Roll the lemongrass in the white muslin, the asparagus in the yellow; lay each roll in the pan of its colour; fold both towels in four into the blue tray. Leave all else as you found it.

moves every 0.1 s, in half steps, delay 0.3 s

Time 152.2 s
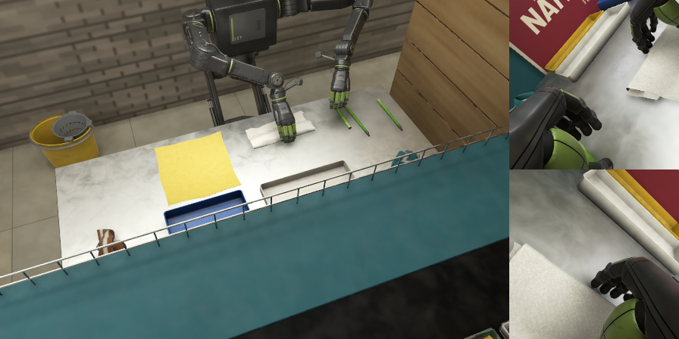C550 R523820568500600498535498406075t515502624i521592626m504592625r487593622l473591609e443742595 L573806596496598483520518596036t515479624i521428626m504427625r487427622l472425609e609743695

R497500501
hold
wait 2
Rt500506500i500496500m500495500r500496500l500495501
Rl500495501
Rt500506500i500496500m500495500r500496500l500498500
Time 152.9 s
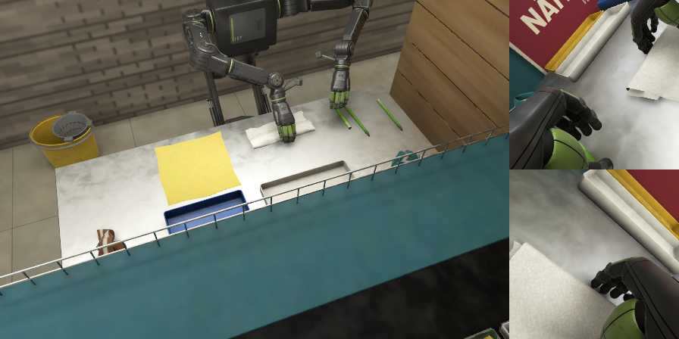C550 R523820568500600498535498406075t515502624i521592626m504592625r487593622l473591609e442743595 L573806596496598483520518596036t515479624i521428626m504427625r487427622l472425609e609743695

Rt500505500i500496500m500495500r500495500l499502499
Rt500505500i500496500m500495500l499503498
Rt500505500i500496500m500495500r500495500l499506498
Rt500505500i500496500m500495500r500495500l499508498
Rt500504500i500496500m500495500r500495500
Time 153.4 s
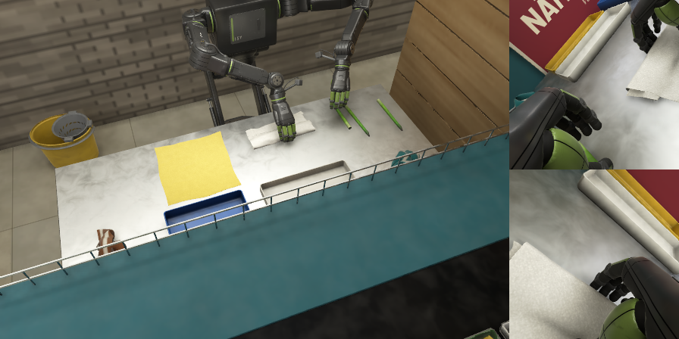C550 R523820568500600498535498406061t515510624i521586626m504585625r487586622l474582611e442743595 L573806596496598483520518596036t515479624i521428626m504427625r487427622l472425609e609743695

Rt500504500i500495500m500495500r500495500
Rt500504500i500495500m500495500r500495500
Rt500504500i500495500m500495500r500495500
Ri500494500m500495500r500495500
Rt499500500m500494500r500494500
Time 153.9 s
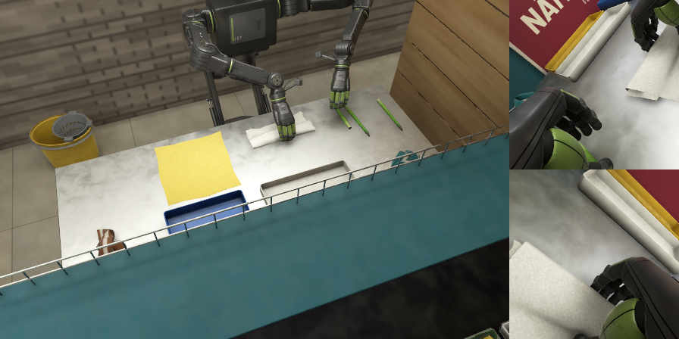C550 R523820568500600499535498406050t515514624i521579626m504578626r487579622l472590609e442743595 L573806596496598483520518596036t515479624i521428626m504427625r487427622l472425609e609743695

Ri500493500m500494500r500494500
Rt500501500i500493499m500494499r500494500
Rt500501500i500493499m500493499r500494500
Ri500493500m500494500r500494500
Rm500495500r500494499
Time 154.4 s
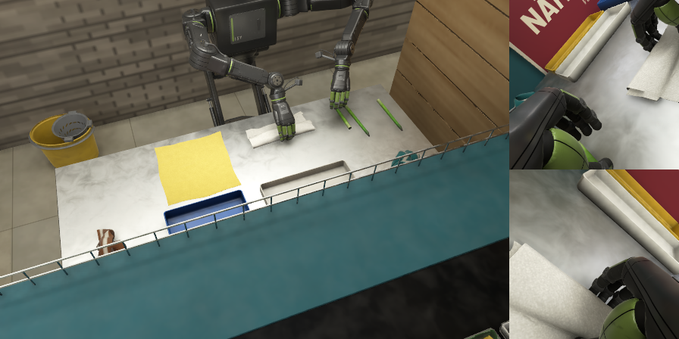C550 R523820568500600498535498406048t515511625i521574626m504573626r487571622l472590609e442743595 L573806596496598483520518596036t515479624i521428626m504427625r487427622l472425609e609743695

Rt500502500i500494500m500494500r500493499
Rt500502500i500492499m500493499r500493499
Rt500502500i500491499m500493499
Rt499502500i500492499m500493499r500494500
Rt499503500i500492499m500494499r500494500
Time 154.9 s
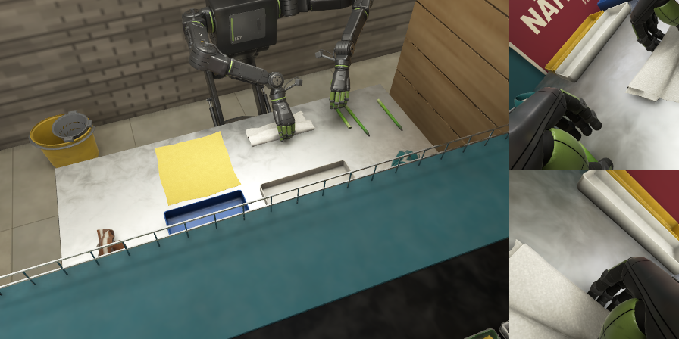C550 R523820568500600498535498406046t516506624i521567626m504566626r487564622l472590609e442743595 L573806596496598483520518596036t515479624i521428626m504427625r487427622l472425609e609743695

Rt499504500i500492499m500493499r500494500
Rt499504500i500492499m500493499r501493499
Rt499504500i499491499m500493499r501492499
Rt499504501i499496499m500492499r501492499
Rt498503500m500492498r500492498
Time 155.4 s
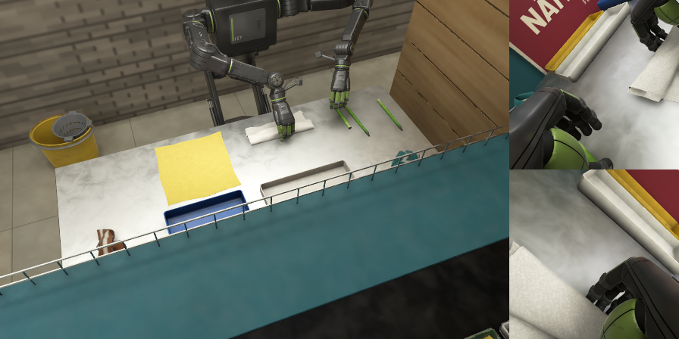C550 R523820568500600498535498406045t516500624i522561627m504560627r487557623l472590609e442742595 L573806596496598483520518596036t515479624i521428626m504427625r487427622l472425609e609743695

Rt498503500m501492498r500492498
Rt498503500i500497499m501496498r500496498
Rt498508501i500494498m501496498r501496498
Rt498513501i500492497m500495497
Ri500493498
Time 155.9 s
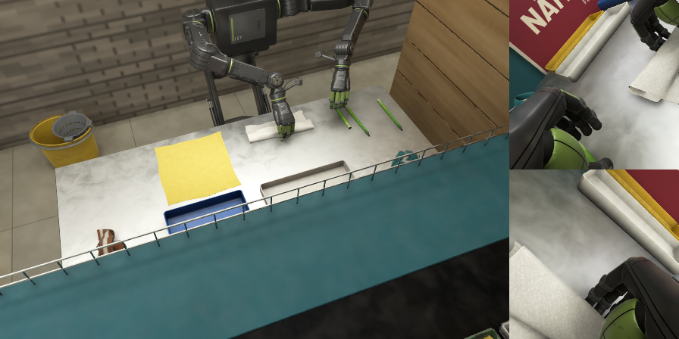C550 R523820568500600498535498406045t518497624i521559626m504555627r486552623l472590609e442742595 L573806596496598483520518596036t515479624i521428626m504427625r487427622l472425609e609743695

hold
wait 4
R499496502
R498492499
R499486497
R500480496
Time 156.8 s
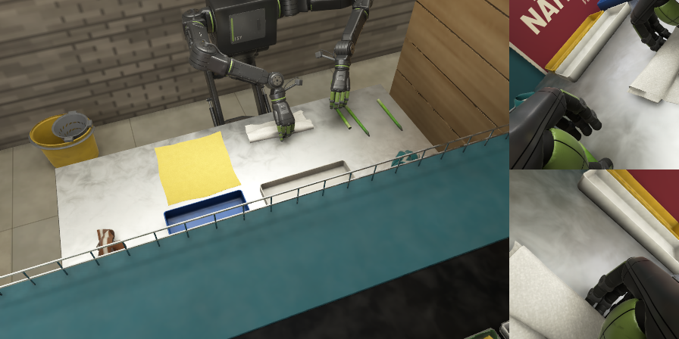C550 R523820568500600499535499406045t518496624i521557626m503554626r487551622l472590609e443742595 L573806596496598483520518596036t515479624i521428626m504427625r487427622l472425609e609743695

R500478496
R499476493
R501478489
R502480488
R503484486m501497499
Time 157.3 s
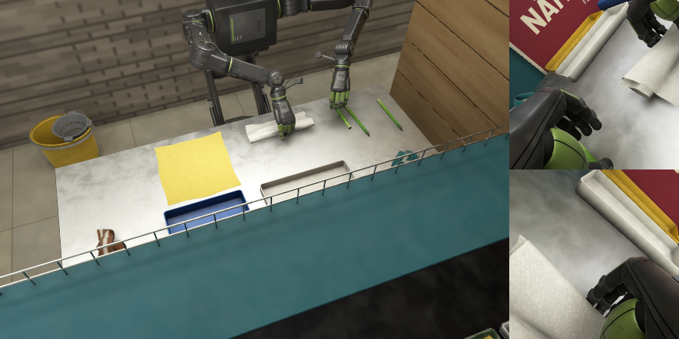C550 R524817567500600499535499406043t518497624i521556626m503554626r487551622l472590609e442741595 L573806596496598483520518596036t515479624i521428626m504427625r487427622l472425609e609743695

R503484486
R502486488
R503486490
R502488492
R501490494
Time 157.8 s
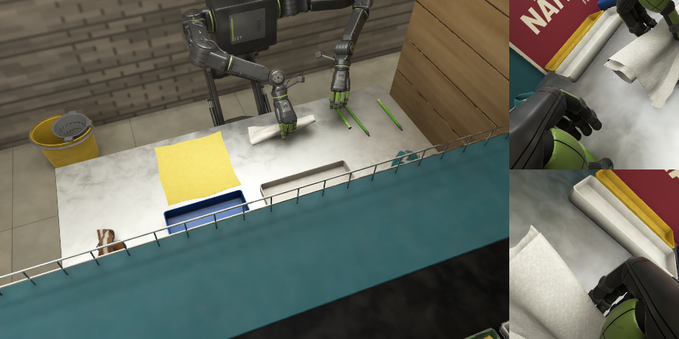C550 R525812564500600498535498406040t518498624i521554625m504553625r487551622l472590609e443740595 L573806596496598483520518596036t515479624i521428626m504427625r487427622l472425609e609743695

hold
hold
hold
hold
hold
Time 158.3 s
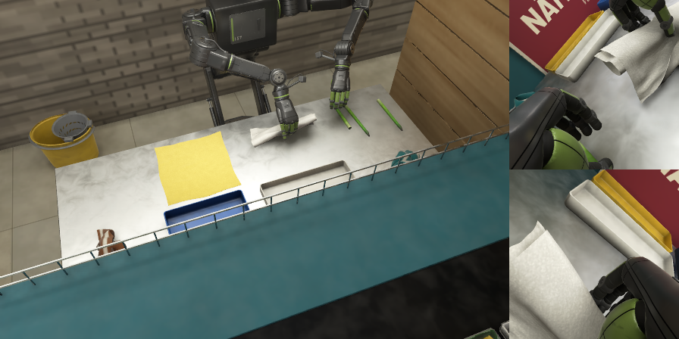C550 R526810561500600498535498406039t518499624i521553625m504552625r487552623l472590609e443739596 L573806596496598483520518596036t515479624i521428626m504427625r487427622l472425609e609743695

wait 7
R498496499499500502500
R499494497498500504500
R499492497496500507500
R502490496497498510500
R503490495497498510500
R503490495495498509500
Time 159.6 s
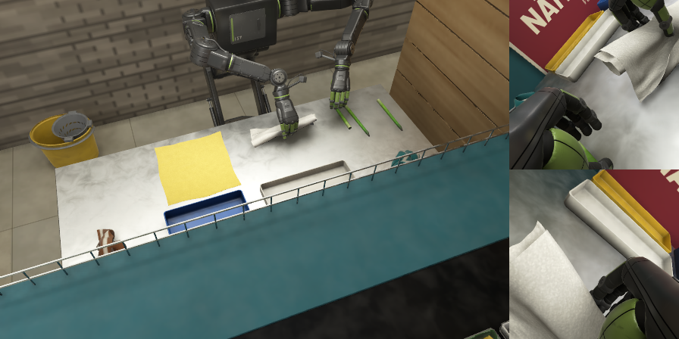C550 R526810561499600498535498406039t518499624i521553625m504552625r487552623l472590609e444739596 L573806596496598483520518596036t515479624i521428626m504427625r487427622l472425609e610743695

R501490494494498511500
R501490494494498511500
R502490492494498511500
R501490494496498512500
R501490494496498512500
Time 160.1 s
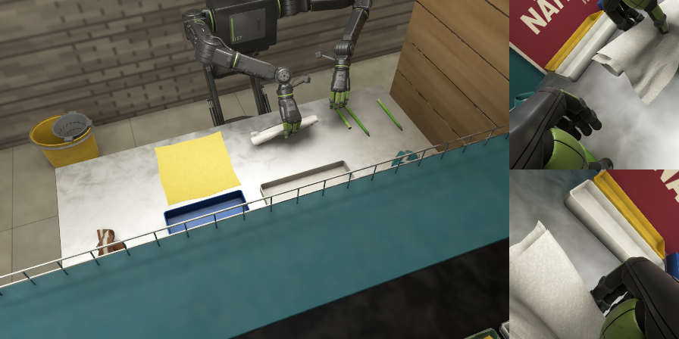C550 R526808559490599494537498407038t518499624i521553625m504552625r487552623l472590609e449738597 L573806596496598483520518596036t515479624i521428626m504427625r487427622l472425609e610743695

R503490495494498511500
R503492495494498511500
R501492494495498509500
R499492497496498507500
R499494497497498505500
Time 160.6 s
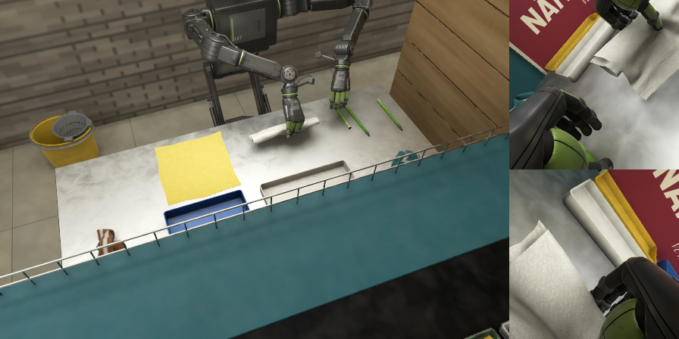C550 R527806557480597490539498408038t518499624i521553625m504552625r487552623l472590609e454737599 L573806596496598483520518596036t515479624i521428626m504427625r487427622l472425609e609743695

hold
hold
hold
hold
R499492497
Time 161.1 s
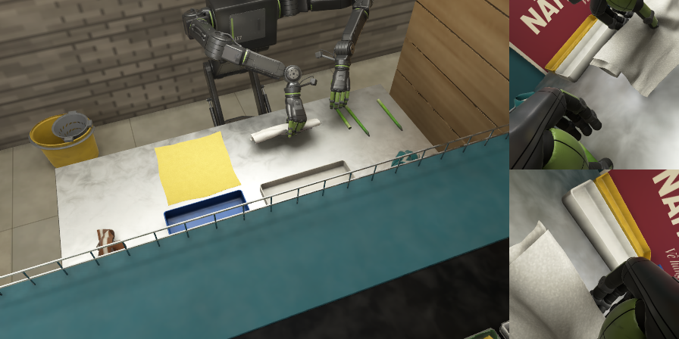C550 R528805555474596487540498408038t518499624i521553625m504552625r487552623l472590609e458737601 L573806596496598483520518596036t515479624i521428626m504427625r487427622l472425609e609743695

R499488493
R502482488499498502500
R506478485499496502500
R507476483e507516499
R505476482499498502500e504524497
R503478481499496502500e506524497
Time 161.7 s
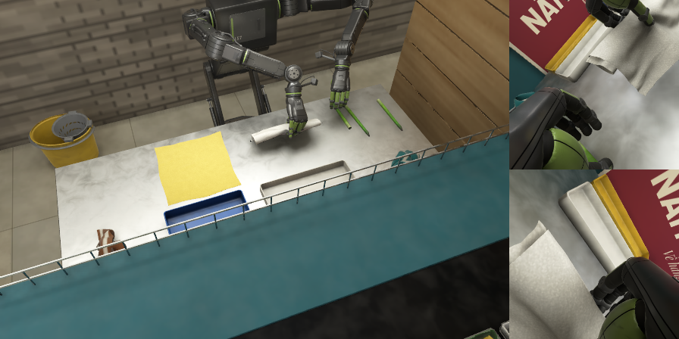C550 R528803553473595486541498409038t518499624i521553625m504552625r487552623l472590609e458737601 L573806596496598483520518596036t515479624i521428626m504427625r487427622l472425609e609743695

R505476482e510520498
R505478482499498502500e512522502
R507478483499498502500e513520505
R505482487e513514505
R501484489498498499500e508510502
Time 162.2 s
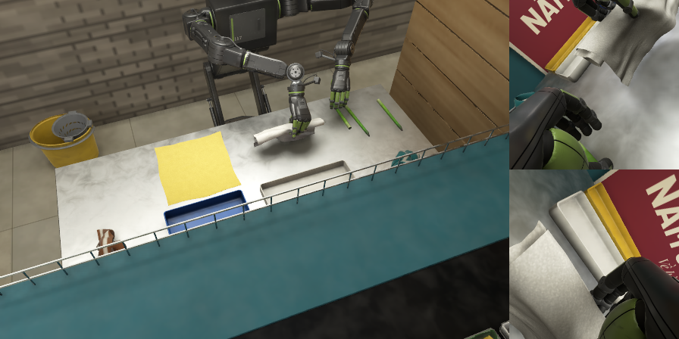C550 R531797547472595485543498410038t518499624i521553625m504552625r487552623l472590609e460742600 L573806596496598483520518596036t515479624i521428626m504427625r487427622l472425609e609744695

R497492496
hold
hold
hold
hold
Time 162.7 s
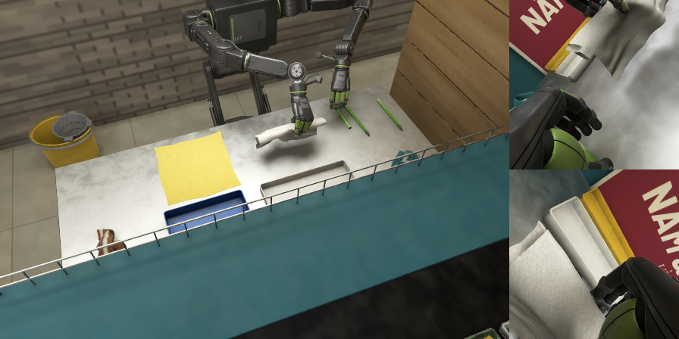C550 R532794545472595484545498411038t518499624i521553625m504552625r487552623l472590609e461744601 L573806596496598483520518596036t515479624i521428626m504427625r487427622l472425609e609744695

hold
hold
hold
hold
hold
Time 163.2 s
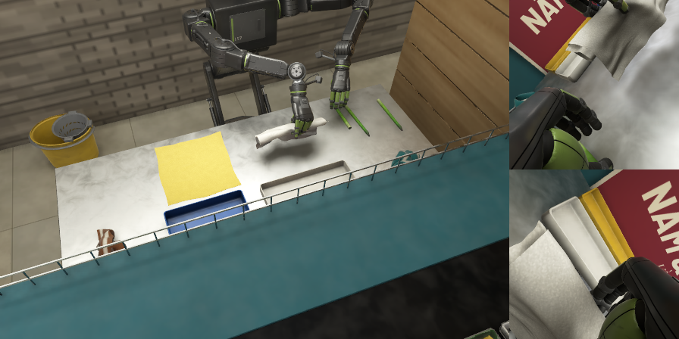C550 R532794545472595484545498411038t518499624i521553625m504552625r487552623l472590609e461744601 L573806596496598483520518596036t515479624i521428626m504427625r487427622l472425609e609744695

hold
hold
hold
R497502505
R495508509e497518496
R493514514e492522494
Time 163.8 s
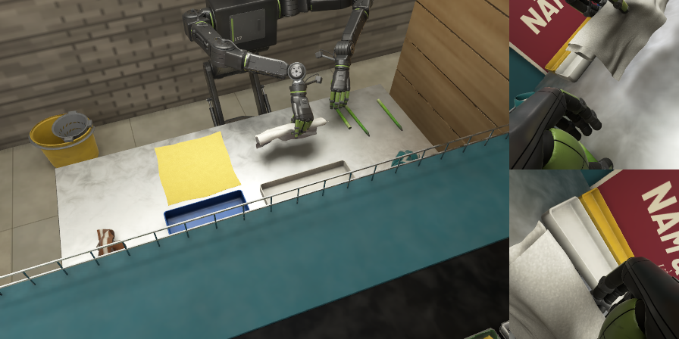C550 R532794545472595484545498411038t518499624i521553625m504552625r487552623l472590609e461744601 L573806596496598483520518596036t515479624i521428626m504427625r487427622l472425609e609744695

R492518516e497518494
R492520520e494516495
R490522524e489512494
R489520526
R488520528
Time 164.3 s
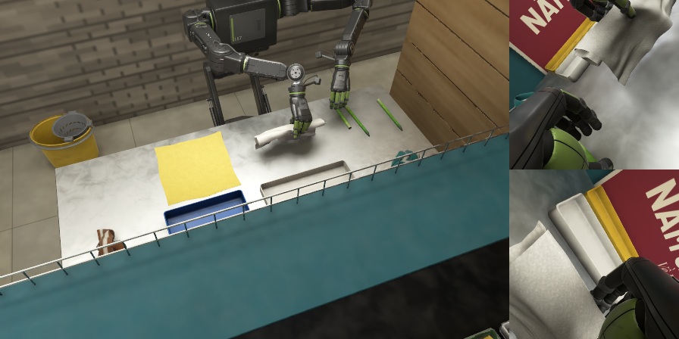C550 R531798547472595484544498410038t518499624i521553625m504552625r487552623l472590609e459747599 L573806596496598483520518596036t515479624i521428626m504427625r487427622l472425609e609744695

R488518528502500501500
R488518528
R488518528
R488518528
R488518528
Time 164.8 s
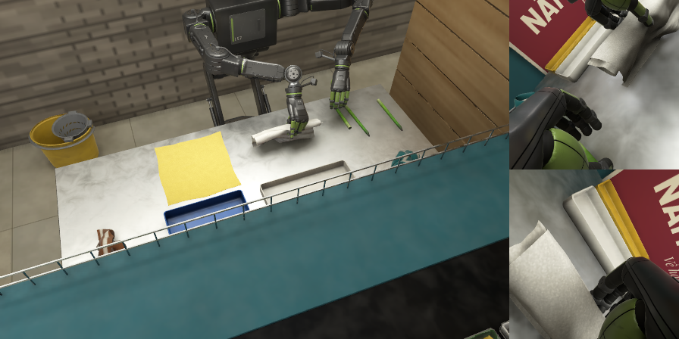C550 R528805554472595484545498411038t518499624i521553625m504552625r487552623l472590609e455749598 L573806596496598483520518596036t515479624i521428626m504427625r487427622l472425609e609744695

R490518528
R488518528
R488518528502500501500
R488516528504500502500
R489514530504502502500
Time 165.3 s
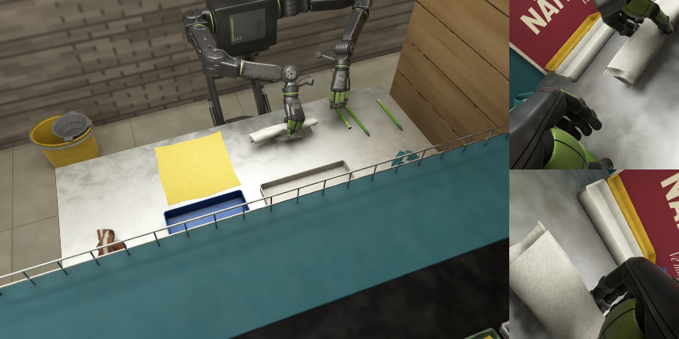C550 R526810561472595484545498411038t518499624i521553625m504552625r487552623l472590609e452751596 L573806596496598483520518596036t515479624i521428626m504427625r487427622l472425609e609744695

R490510528503502504500
R490508524504502505500
R492508520
R493506517504500502500
hold
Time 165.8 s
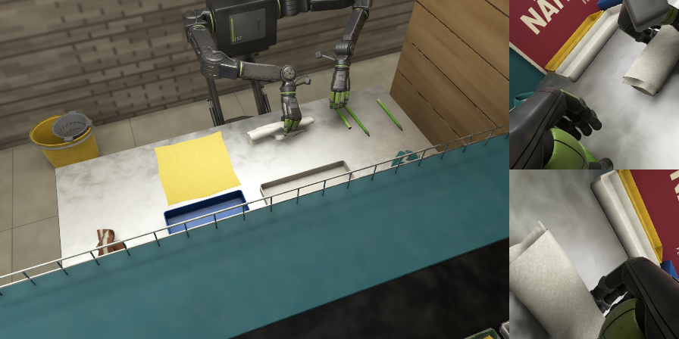C550 R524815568470594487544502410038t518499624i521553625m504552625r487552623l472590609e451753596 L573806596496598483520518596036t515479624i521428626m504427625r487427622l472425609e609744695

hold
hold
hold
hold
hold
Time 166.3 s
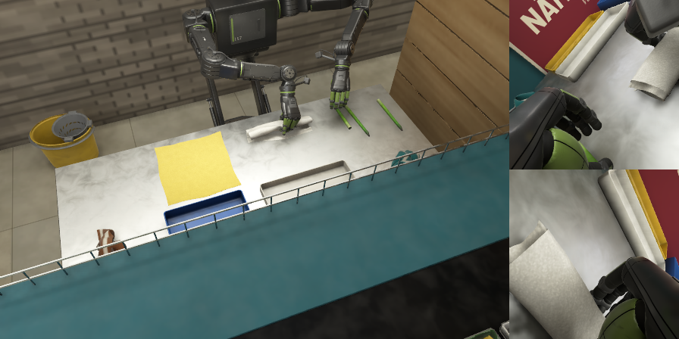C550 R523816571468594489543504410038t518499624i521553625m504552625r487552623l472590609e451753596 L573806596496598483520518596036t515479624i521428626m504427625r487427622l472425609e609744695

R496500503501500498500
R495502504503500499500
R496504507504500500500
R496504507506500501500
R495506509506500501500
R495506509506500501500i500497499
R496506507506500501500
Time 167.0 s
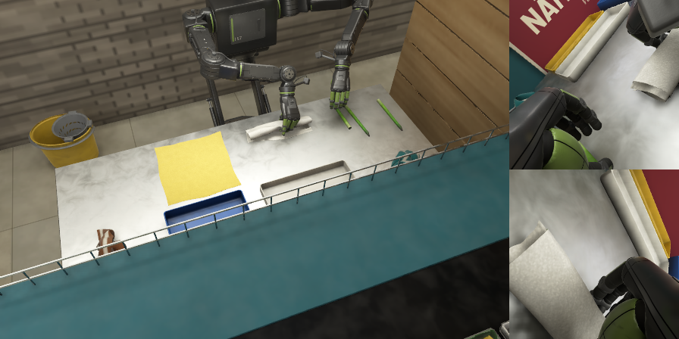C550 R522817572469595491543506410038t518500624i521553625m504552625r487552623l472590609e451754596 L573806596496598483520518596036t515479624i521428626m504427625r487427622l472425609e609744695

R496504507506500501500
R496504507506500501500
R495504504
R497498501500500500500
hold
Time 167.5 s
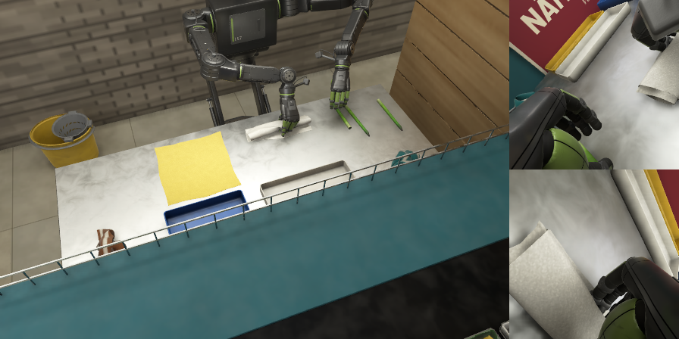C550 R522820574467594497543512411038t518499624i521552624m504552625r487552623l472590609e451755596 L573806596496598483520518596036t515479624i521428626m504427625r487427622l472425609e609744695

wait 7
Rt497511501i500502500m500501500r500500499l501499500
Rt497513501i500512502m499512501r499513501l501495501
Rt497515500i500518501m500518500r500525501l501494501
Ri501521501m500519500r500520500l500495500
Rt499509499i500519500m500514500r501514498
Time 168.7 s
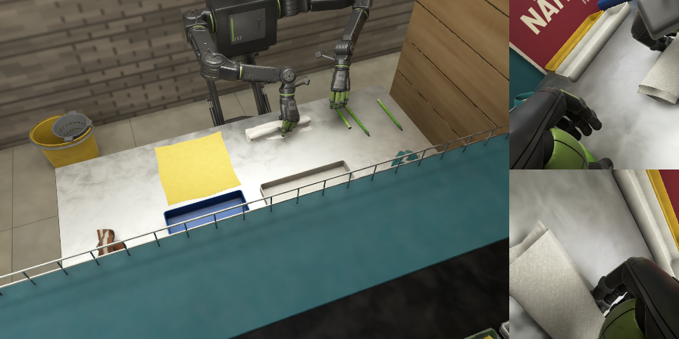C550 R522820574467594497543513411038t518501625i521553624m504554625r486553623l472589609e451755596 L573806596496598483520518596036t515479624i521428626m504427625r487427622l472425609e609744695

Ri500520500m500509500l500499499
Rt500502500i499517500l501498500
Ri500514500
Ri500511501
Rt500499500i501509501m500501500r500501500l500501500
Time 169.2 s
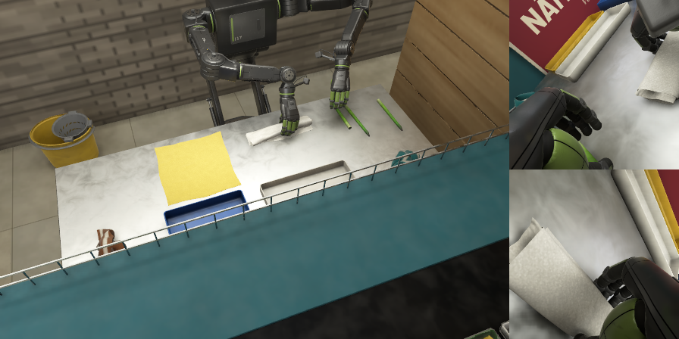C550 R522819574468595497543512411045t515515624i521574624m504577626r487578622l472583609e451755596 L573806596496598483520518596036t515479624i521428626m504427625r487427622l472425609e609744695

Rt500487500i501520499m500512500r500512500l500511499
Ri502520498m500512500
Ri502519498
hold
Ri503504500
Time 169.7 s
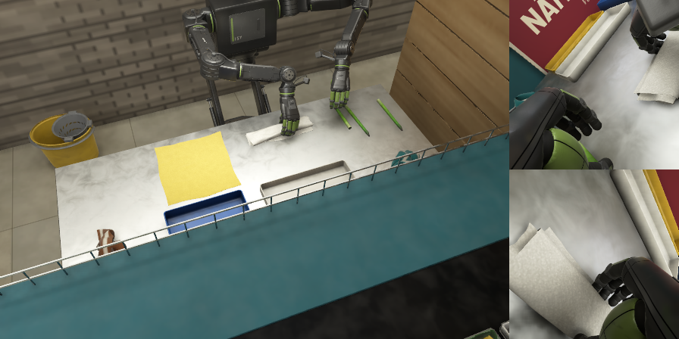C550 R522819574468595497543512411065t515508625i520590625m504585626r487586622l472589609e451755596 L573806596496598483520518596036t515479624i521428626m504427625r487427622l472425609e609744695

Ri503500501l500502499
Ri503497501
Ri503495501
Ri502493501
Ri502491502
Ri502490502l499503499
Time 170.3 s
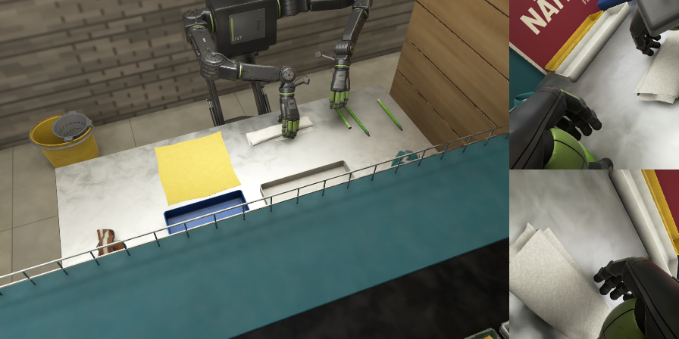C550 R522819573468595496543511410079t515502624i521601624m504590625r487591622l473590609e450755596 L573806596496598483520518596036t515479624i521428626m504427625r487427622l472425609e609744695

R493498505503502499500i502488502 L497496501501496498500
R493484505505504496500i502488501 L500492500503490499500
R485466503504504488500i501491500 L501488498505484498500
R476452499502506483500i499499500 L501486498507478499500
R458452498500508482500i498503500 L501484498508474497500
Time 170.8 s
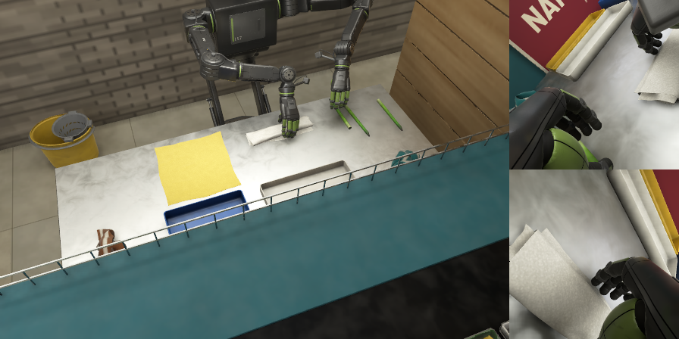C550 R522818574470595497542511410073t515502624i523589626m504590625r487591622l473591608e449754595 L573806596497599483516517597036t515479624i521428626m504427625r487427622l472425609e609743695

R439460495500508482500 L503484499508470497500
R427468493499508484500i499502500 L501486498507468499500
R422470493498508483500t500501500l500501500 L501490498506466501500
R422472493497506485500 L501494498504466500500
R425474492498506487500m500499500r500499500l500499500 L500496500504466500500
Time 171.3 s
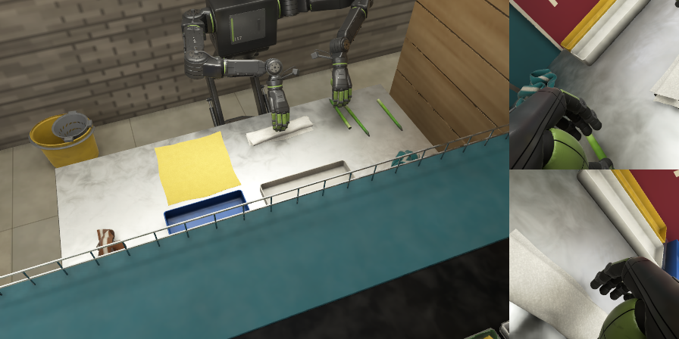C550 R510807573485599499537505407073t515502624i521590626m504590625r487591622l473592608e431750593 L575803595501600490492510599036t515479624i521428626m504427625r487427622l472425609e608741691

R425478492499506488500t500503500i500499500l500499500 L499496502503466499500
R423480492498506490500t500508500i500496500m500498500r500497500l500498501 L499496502502466501500e488486471
R421484491499508493500t500502500i500499500m500499500 L499496502502468501500
R421488491500508496500t500505500i500497500m500497500r500496500l500498501 L499496502502466501500
R423492492501508498500t500501500i500499500m500499500l500497500 L499498502504466502500
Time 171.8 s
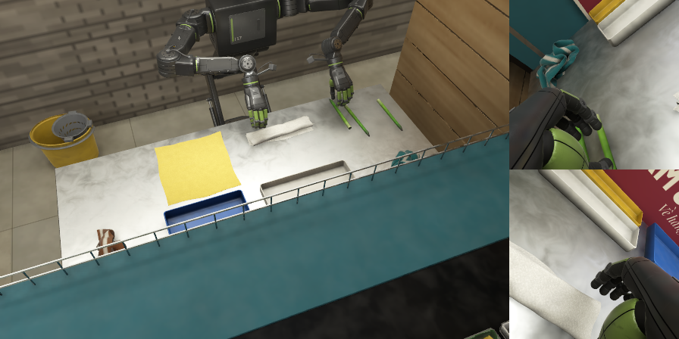C550 R492802571497600497533498406070t515505624i521590626m504590625r487590622l473591608e411749595 L575802595502600494464506593036t515479624i521428626m504427625r487427622l472425609e607739686

R424494490501508498500t500506500i500497500m500499500r500496500l500496500 L499498502504466502500
R425496488500508500500t500503500i500496500m500495500r500496500l500496500 L499496502502468501500
R422498489500508500500t500503500i500496500r500496500l500496500 L500496500502466501500
R424498490500508500500t500503500i500496500m500495500r500496500l500496500 L500496500502466501500
R425498488502508501500t500504500i500495500m500495500r500496500l500496500 L501496503504468502500
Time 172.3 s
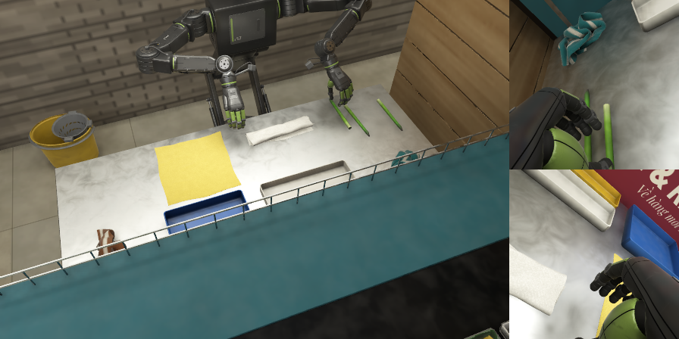C550 R472799568500600497526497403060t515511625i521586626m504587625r487584622l473586609e390750602 L575802595502600497437503577036t515479624i521428626m504427625r487427622l472425609e603737678

R429496490502508501500i500495500m500495500r500496500l500497500 L501496503504470502500
R435496491500508500500t500499500i500499500m500499500r500496500l500497500 L501498503502470501500
R447498493499506502500t500504500i500498500m500499500 L501498503500476500500
R458498494501504503500t500503500i500496500m500496500 L502498501500482500500e490492486
R474498498t500504500i500497500m500498500l500499500 L502498501502488501500
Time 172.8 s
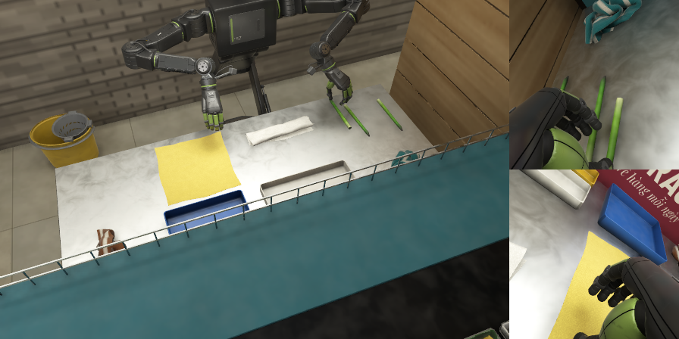C550 R450799564500600498518498402048t515516625i521579626m504579626r487577622l473579609e373752615 L575801595501600500415501553036t515479624i521428626m504427625r487427622l472425609e599735669

R490498502500502500500t500500499i500499500 L501496503
Rt500500499i500499500m500499500
Rt500499500
Rt500500501
hold
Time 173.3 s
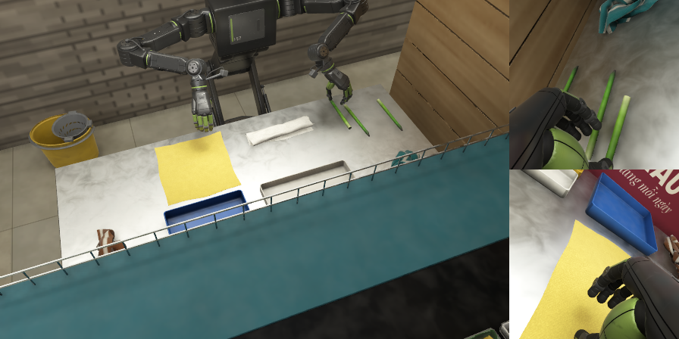C550 R444799563499600498515498401042t515518624i521575626m504576626r487576622l473578609e369752619 L575801596500600501410500544036t515479624i521428626m504427625r487427622l472425609e597734667

hold
R504496502 L504500502
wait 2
R501498503
hold
B500499500
